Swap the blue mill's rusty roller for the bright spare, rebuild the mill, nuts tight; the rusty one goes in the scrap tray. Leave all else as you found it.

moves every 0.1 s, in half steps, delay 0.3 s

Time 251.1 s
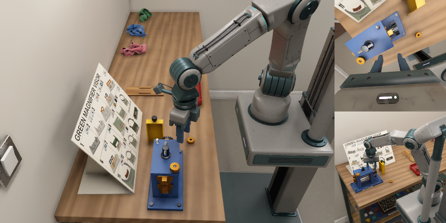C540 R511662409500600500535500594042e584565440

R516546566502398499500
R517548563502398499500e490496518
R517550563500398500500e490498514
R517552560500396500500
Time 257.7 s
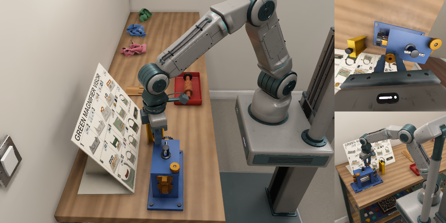C540 R489667409500600500525500403028e559572448

hold
R500504500500526500500
R501504502500558500500
R501504502500592500500
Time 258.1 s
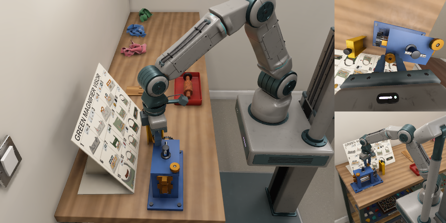C540 R489668409501600500525500403028e559572447

R503504501500614500500
R502504499500626500500e515504471
R502504499502630499500
R502504499502630499500
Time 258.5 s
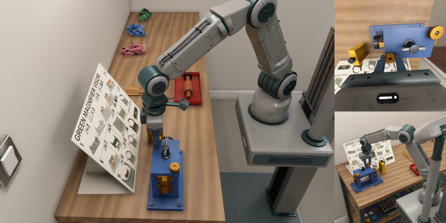C540 R489668409501600500492500400028e560572446

R502504499500630500500
R502504499500630500500
R502504499499630498500e512508466
R501504497499630498500
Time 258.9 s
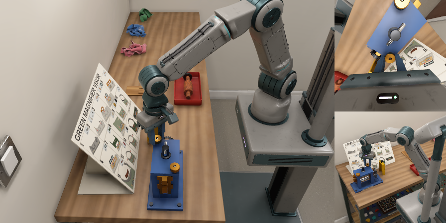C540 R489669409500600500418500442028e562573441

R501504497502630499500
R501504497501630497500
R501504497499630498500e512514464
R501504497499630498500
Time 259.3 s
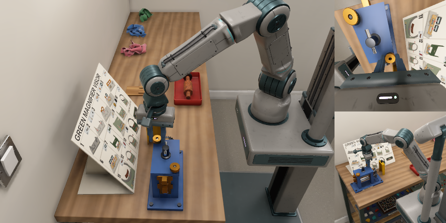C540 R489669409500600500401500515028e565574435

R501504497499630498500
R499504498499630498500
R499504498499630498500e512522459
R499504498500630500500
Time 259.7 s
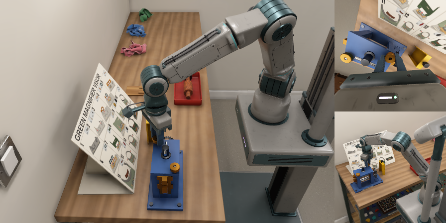C540 R489669409500600500459500591028e568576429

R499504498500630500500
R499504498500630500500
R499506498500630500500e511530455
R499506498500630500500
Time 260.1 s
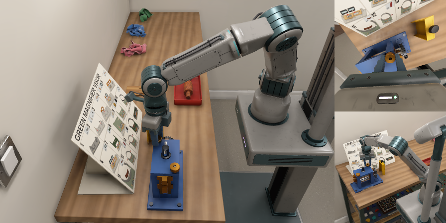C540 R489669409500600500544500590028e571579422

R499506498500630500500
R500506500500630500500e509540454
R500506500499626498500
R500506500500608500500
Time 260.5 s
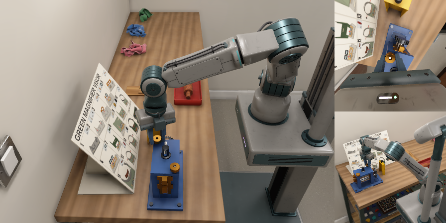C540 R489669409500600500597500522028e573584414

R502506499502584499510
R502506499501548497509
R500504500500520500500
hold
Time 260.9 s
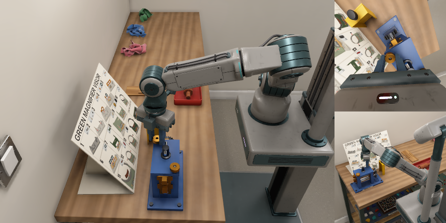C540 R489669409500600500582500443028e575591406

R501498502500496500500
R500500500500474500500e498496504
R500500500500444500500
R500498500500412500500
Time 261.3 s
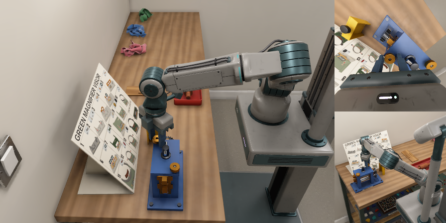C540 R489669409500600500568500427037e575593404

R500498500498388501500
R500498500498376501500e492466539
R501500502500372500500
R500500500500372500500
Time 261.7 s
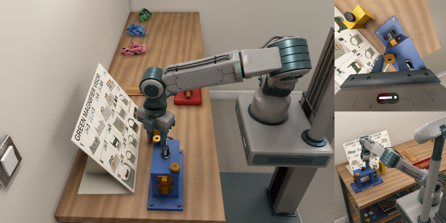C540 R489669409500600500589500454037e574590407

R498498501500372500500
R499498503500372500500e489474538
R501498502500372500500
R502500499500372500500
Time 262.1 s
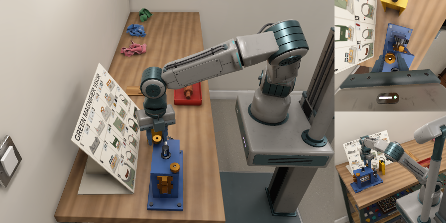C540 R489669409500600500593500538037e572584415

R498498501498374501500e488480536
R500498500498374501500
R500500500500372500500
R501500502500372500500
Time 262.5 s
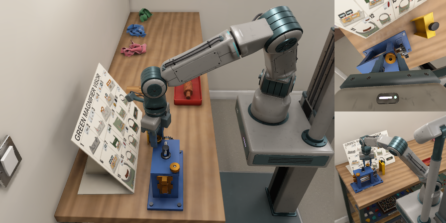C540 R489669409500600500530499596037e570579423

R499498503500372500500e487490532
R500498500500372500500
R500500500500372500500
R500500500500374500500
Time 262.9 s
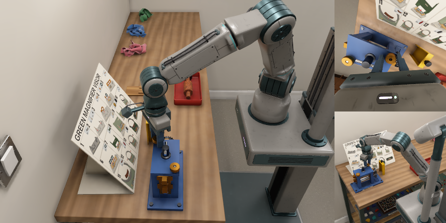C540 R489669409500600500445500584037e567575431

R501500502498374501500e490492525
R500498500498372501500
R500500500500372500500
R498500501500372500500
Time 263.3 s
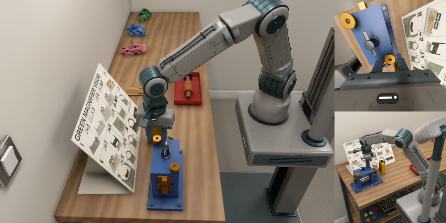C540 R489669409501600500401501511037e564574437

R500500500500372500500
R500498500498372501500e491496520
R500498500500376500500
R500498500500396500500
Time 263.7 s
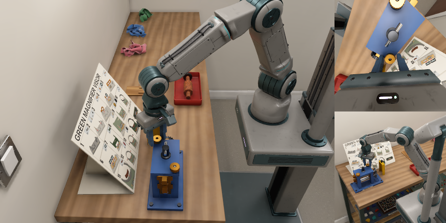C540 R489669409501600500428501431037e561573442

R501500502500420500463
R501500502498454501500
hold
R500500500500498500500
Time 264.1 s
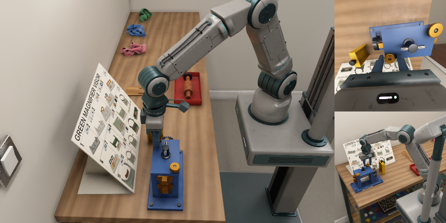C540 R489669409501600500502500400037e559572446

hold
hold
R502500499500528500500
R502500499500558500500
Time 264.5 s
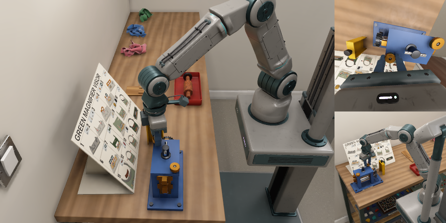C540 R489669409500600500523500403029e559572447

R502500499500590500500
R502500499500612500500e513504475
R502500499500626500500
R502500499500628500500
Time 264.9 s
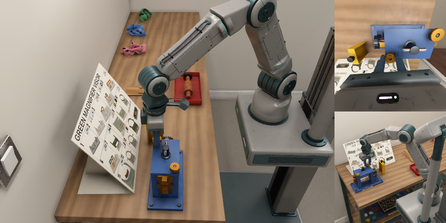C540 R489669409500600500498500400029e559572446

R502500499499628498500
R502500499500628500500e512504471
R501500497500628500500
R501500497500626500500
